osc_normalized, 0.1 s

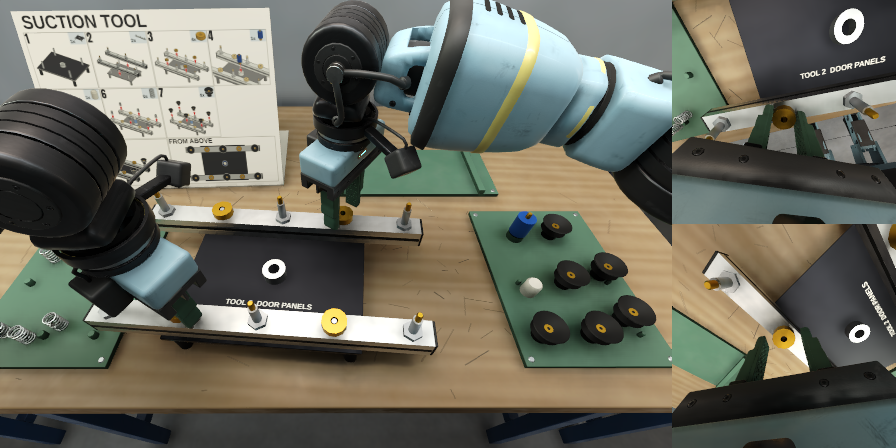R 505 -10 955, 0 0 -100, -82 57 1, 44. L 358 181 947, 1 0 -100, -49 -87 0, 29. Base. Head 0 50. Camera 200 0 1282, 65 0 -76, 0 -100 0

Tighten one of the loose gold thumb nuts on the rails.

[0.000, 0.001, -0.020, 0.000, 0.000, 0.000, 0.20, 0.000, 0.000, 0.000, 0.000, 0.000, 0.000, 1.00, 0.000, 0.000, 0.000, 0.000, 0.000]
